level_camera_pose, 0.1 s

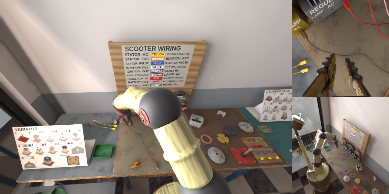R -125 729 539, 11 98 19, 88 -1 -48, 23. Base. Camera 863, 0 65 76, 100 0 0
R469682385511598519588499452023 B500500500

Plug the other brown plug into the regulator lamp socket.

R473683379514598516577499436023
